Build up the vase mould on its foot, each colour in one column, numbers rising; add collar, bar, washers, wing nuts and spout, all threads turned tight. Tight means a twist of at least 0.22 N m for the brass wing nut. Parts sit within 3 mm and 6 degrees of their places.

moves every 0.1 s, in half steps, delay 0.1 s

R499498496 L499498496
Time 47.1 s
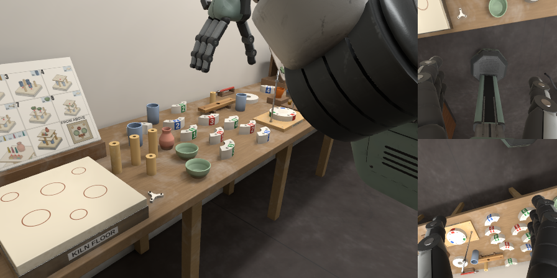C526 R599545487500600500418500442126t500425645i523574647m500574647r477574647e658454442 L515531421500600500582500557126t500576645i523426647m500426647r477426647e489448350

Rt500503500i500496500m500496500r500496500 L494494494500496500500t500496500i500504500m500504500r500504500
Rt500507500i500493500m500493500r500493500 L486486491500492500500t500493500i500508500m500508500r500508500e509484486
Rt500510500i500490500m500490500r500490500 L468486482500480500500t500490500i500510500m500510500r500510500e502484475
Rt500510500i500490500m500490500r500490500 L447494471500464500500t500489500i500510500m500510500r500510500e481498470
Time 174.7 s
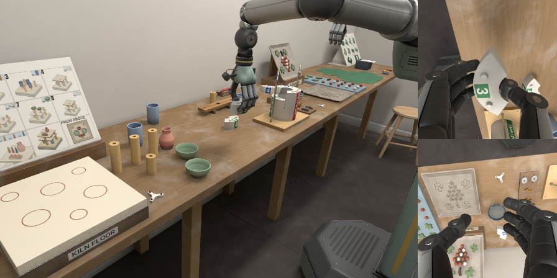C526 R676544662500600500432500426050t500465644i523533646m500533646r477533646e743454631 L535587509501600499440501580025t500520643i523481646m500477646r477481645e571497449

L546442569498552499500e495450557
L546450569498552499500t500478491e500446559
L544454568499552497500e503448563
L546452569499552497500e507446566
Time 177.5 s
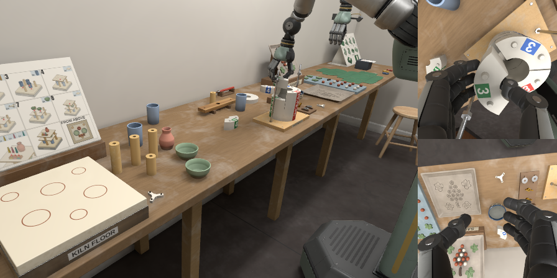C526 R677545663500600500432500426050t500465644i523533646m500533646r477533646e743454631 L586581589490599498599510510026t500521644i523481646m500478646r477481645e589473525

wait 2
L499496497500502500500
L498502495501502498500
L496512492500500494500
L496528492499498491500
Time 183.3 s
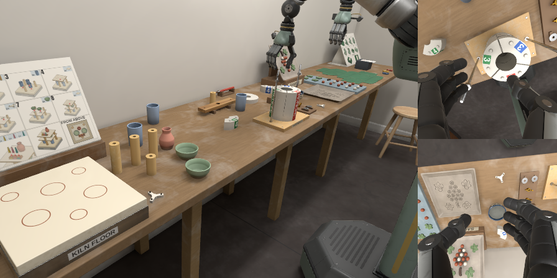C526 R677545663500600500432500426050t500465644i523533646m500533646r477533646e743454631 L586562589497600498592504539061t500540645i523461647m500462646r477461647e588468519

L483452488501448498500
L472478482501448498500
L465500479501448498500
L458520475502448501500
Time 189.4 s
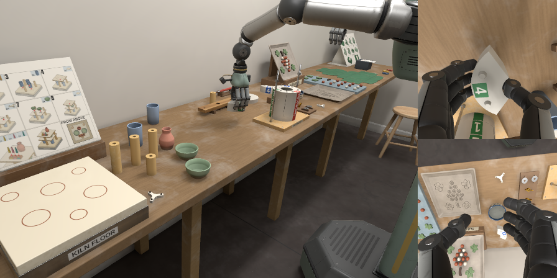C526 R677545662500600500432500426050t500465644i523533646m500533646r477533646e743454631 L540605573501600499466501594034t500525644i523477646m500474646r477478646e573504514

L533436552498556499500t500484495i500508498
L537438545498556499500t500485495m500512497r500506498
L540438537498554499500
L542438532499554497500i500507498
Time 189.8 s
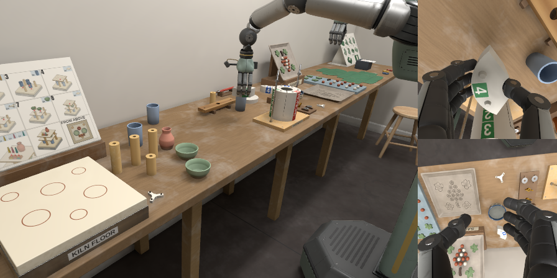C526 R676545663500600500433500426050t500465644i523533646m500533646r477533646e743454631 L547592585500600497507503600034t500525644i523477646m500474647r477478646e579495523

L545438524501554498500t500486496
L547438518500554500500
L552438510498554499500
L556438505498554499500
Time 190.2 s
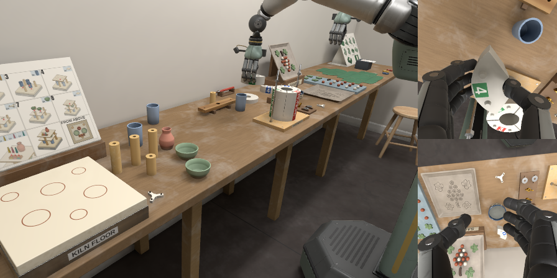C526 R677545663500600499433500426050t500465644i523533646m500533646r477533646e743454631 L555581590499600497542503591034t500525644i523477646m500474647r477478646e584484526

L558438499500554500500
L560440493500554500500
L561444490498554499500
L564450486497554501500
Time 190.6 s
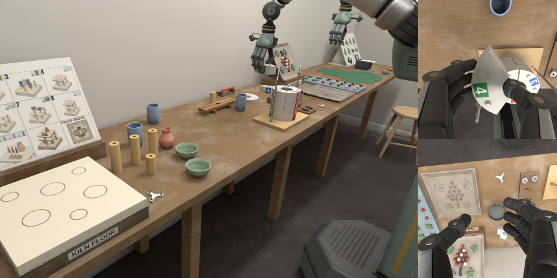C526 R677545663500600499432500426050t500465644i523533646m500533646r477533646e743454631 L569566591497600497579505562034t500526645i523477646m500474647r477478646e588472523

L564468486499554502500
L560490487500552500500
L548524489500542500500
L535552491500530500500
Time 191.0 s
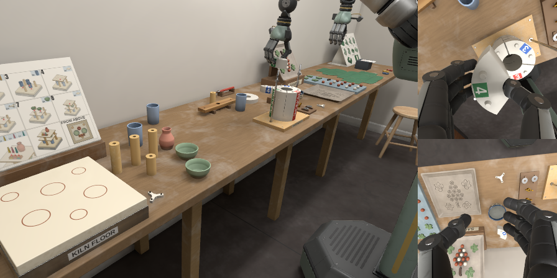C526 R677545663500600499432500426050t500465644i523533646m500533646r477533646e743454631 L583560589494600498597507525034t500526645i523477646m500474647r477478646e592463519

L520558492499516497500
L508542496501506498500
L503522497
hold
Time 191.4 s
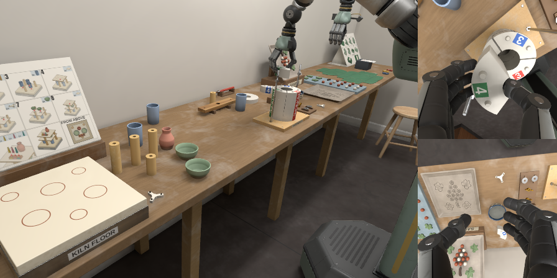C526 R676545663500600499433500426050t500465644i523533646m500533646r477533646e743454631 L588571588494600498599506510034t500526645i523477646m500474647r477478646e590467521

hold
hold
L499498497
hold
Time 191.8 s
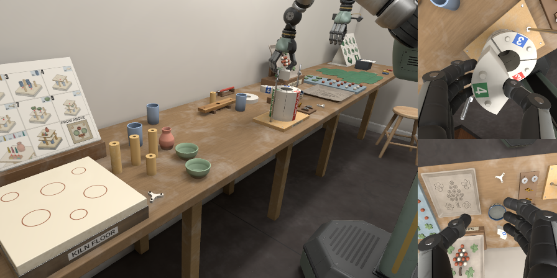C526 R677545662500600500432500426050t500465644i523533646m500533646r477533646e743454631 L588571588494600499599506510034t500526645i523477646m500474647r477478646e589468521

L498500495
hold
L499498496
hold
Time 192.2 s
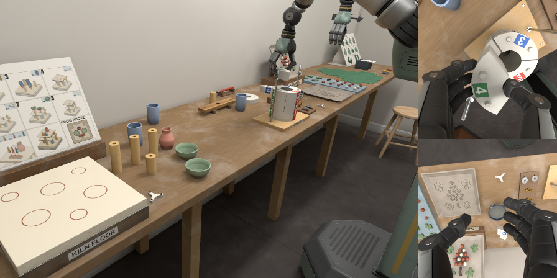C526 R676545663500600499432500426050t500465644i523533646m500533646r477533646e743454631 L587572588494600498599506510034t500526645i523477646m500474647r477478646e589468521

hold
L502510501
L502524501499500496500
L502540501
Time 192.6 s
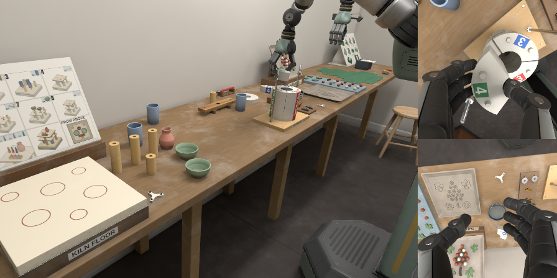C526 R677545663500600500432500426050t500465644i523533646m500533646r477533646e743454631 L587574589494600498599506510034t500526645i523477646m500474647r477478646e589468521

L501546498
L501540496
L501528496
L501518496
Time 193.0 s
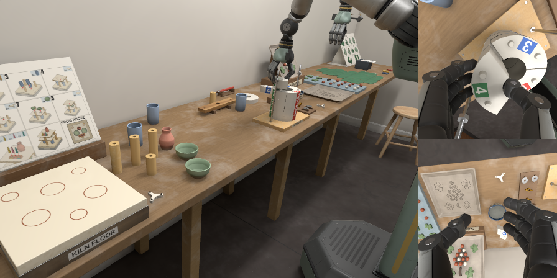C526 R676545663500600499433500426050t500465644i523533646m500533646r477533646e743454631 L587583589496600498599504510034t500526645i523477646m500474647r477478646e587474524

L501512496
hold
L499500497
hold
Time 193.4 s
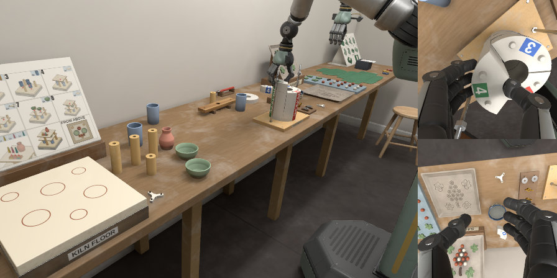C526 R677545663500600500432500426050t500465644i523533646m500533646r477533646e743454631 L588585589496600498599504510034t500526645i523477646m500474646r477478646e587476524

hold
Lt500490497i500505498m500509498r500504499
Lt500497499i500502499m500503499r500501499
Lt500501500i500499500m500499500r500499500
L501500498
Li500499500m500499500r500499500
Lt500501500i500499500m500499500r500499500
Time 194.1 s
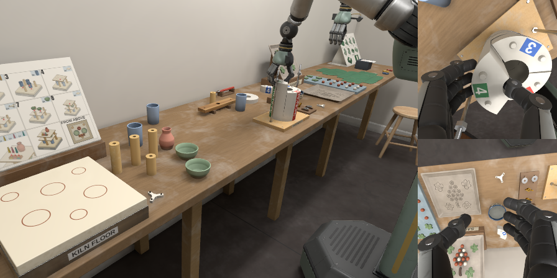C526 R677545663500600500432500426050t500465644i523533646m500533646r477533646e743454631 L587586589496600498599504511037t500527645i523476646m500472647r477477646e587476524

Lt500503500i500497500m500497500r500497500
Lt500508500i500493500m500493500r500492500
Lt500510500i500489500m500491500r500489500
Lm500493500
Lm500497500
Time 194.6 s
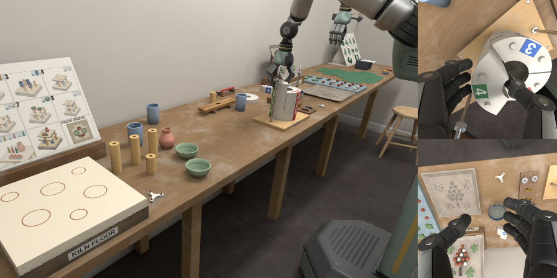C526 R677545663500600500432500426050t500465644i523533646m500533646r477533646e743454631 L587586589496600498599504510051t500534645i523468646m500465647r477468646e587476525

Lr500497501
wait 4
L501498496
hold
hold
hold
L501482496t500503500i500497501m500497500r500497500
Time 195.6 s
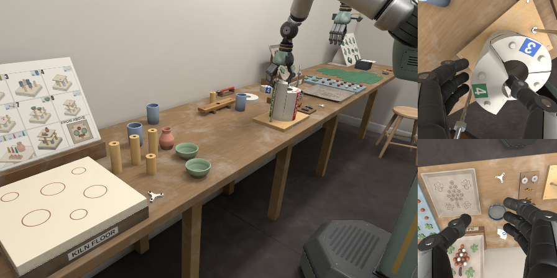C526 R677545663500600500432500426050t500465644i523533646m500533646r477533646e743454631 L588586589496600498599504510056t500538645i523464646m500464647r477464647e587476525

L499462496e510474495
L498434495m500498500
L494412492500498500500i500499500r500499500
L488400485500494500500
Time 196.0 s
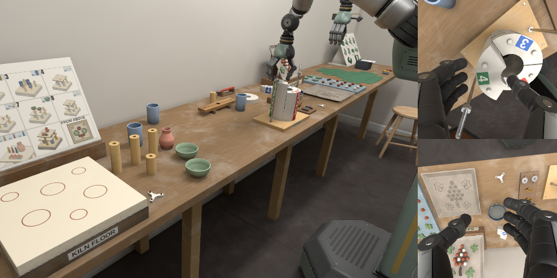C526 R677545663500600499433500426050t500465644i523533646m500533646r477533646e743454631 L587575589496600498599504511061t500540645i523461647m500461647r477461647e588471522

L478404478500490500500
L465408467501486498500
L455420454501482498500
L440434443500478500500
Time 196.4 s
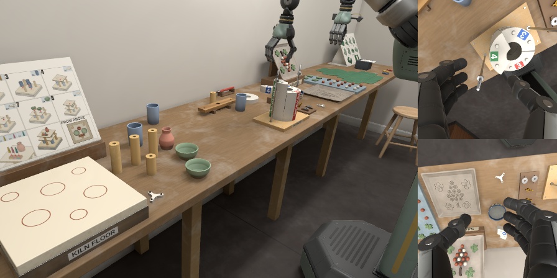C526 R677545663500600499432500426050t500465644i523533646m500533646r477533646e743454631 L581555583496600499598504519061t500540645i523461647m500461647r477461647e590460513

L433454436500476500500
L427470430501472498500
L424484427501470498500
L422498426501468498500
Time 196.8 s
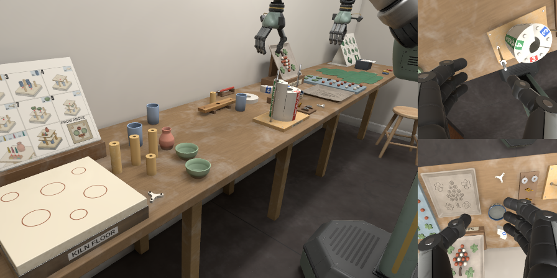C526 R677545663500600499433500426050t500465644i523533646m500533646r477533646e743454631 L569546571497600499594503535061t500540645i523461647m500461647r477461647e587456500

L424506427500470500500
L424510427500470500500
L424510427500470500500
L425510425500470500500e485514469
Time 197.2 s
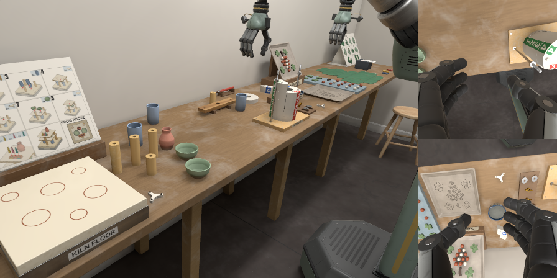C526 R676545662500600500432500426050t500465644i523533646m500533646r477533646e743454631 L549547554499600499581501559061t500540645i523461647m500461647r477461647e582459489

L427510425500470500500e488514475
L428510428500470500500
L432510434500472500500
L450506451502480501500
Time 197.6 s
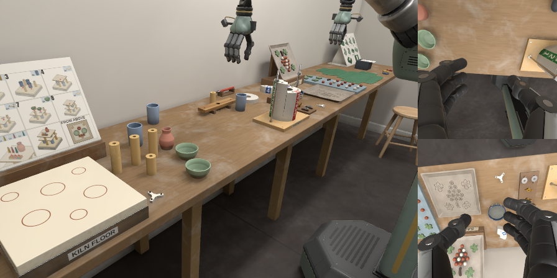C526 R676545662500600500432500426050t500465644i523533646m500533646r477533646e743454631 L533550538500600500566500575061t500540645i523461647m500461647r477461647e579463481

L471504469502488501500
L488500485499494502500
L499498496
hold
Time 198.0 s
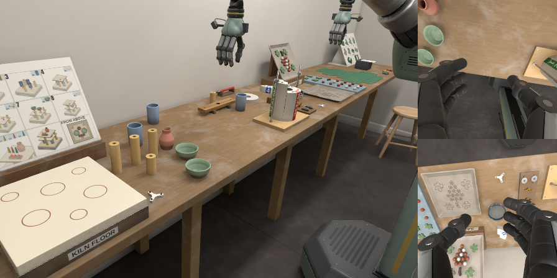C526 R676544662500600500432500426050t500465644i523533646m500533646r477533646e743454631 L527551533500600500559500581061t500540645i523461647m500461647r477461647e578465479

hold
hold
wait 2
L504498501
hold
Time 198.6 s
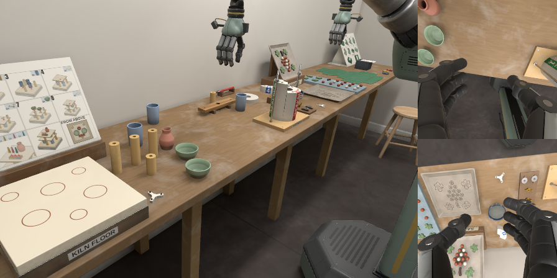C526 R676544662500600500433500426050t500465644i523533646m500533646r477533646e743454631 L527551533500600500559500581061t500540645i523461647m500461647r477461647e578465479

L503498499
hold
hold
B500501500
B500504499
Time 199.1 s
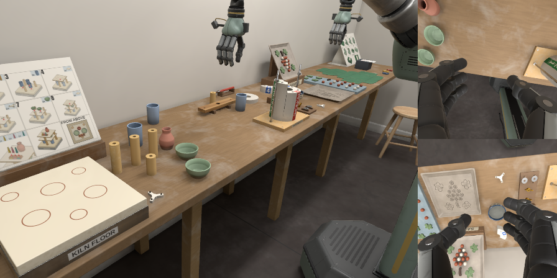C526 R676544662500600500433500426050t500465644i523533646m500533646r477533646e743454631 L527551533500600500559500581061t500540645i523461647m500461647r477461647e578465479

B500508499
B500512499
B500516498
B501520497
